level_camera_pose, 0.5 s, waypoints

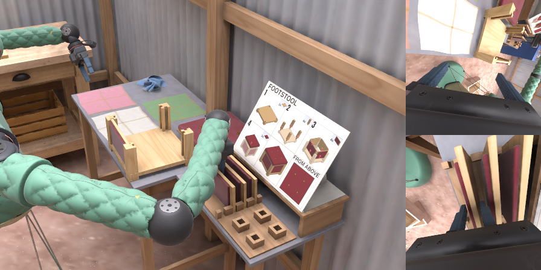R 55 983 1319, 0 100 0, 87 0 49, 31. L -503 852 1862, 43 76 -49, 37 -64 -67, 110. Base. Camera 1103, 0 53 85, 100 -1 0
R514746580500600500587500549031 L374713716543576451537436433110 B500500500

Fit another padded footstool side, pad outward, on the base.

R514752580500600501587499549031
